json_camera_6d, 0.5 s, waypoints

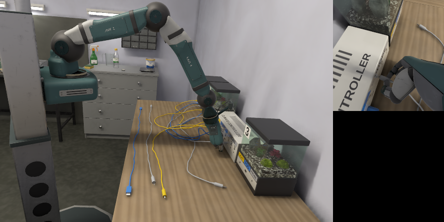R 245 146 973, 40 47 78, -10 87 -48, 0, tips 19 35 106, 19 56 108, 7 45 62. Base. Camera 491, 8 -93 -35
{"arm": {"position": [0.245, 0.146, 0.973], "rotation": [0.911, -0.116, -0.395, -0.096, 0.873, -0.478], "gripper": 0.000, "thumb": [0.019, 0.035, 0.106], "index": [0.019, 0.056, 0.108], "middle": [0.007, 0.045, 0.062]}, "base": [0.000, 0.000, 0.000]}

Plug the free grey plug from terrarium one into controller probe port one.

{"arm": {"position": [0.256, 0.145, 0.973], "rotation": [0.907, -0.113, -0.405, -0.103, 0.875, -0.474], "gripper": 0.001, "thumb": [0.023, 0.058, 0.090], "index": [0.024, 0.034, 0.091], "middle": [0.007, 0.045, 0.062]}, "base": [0.000, 0.000, 0.000]}
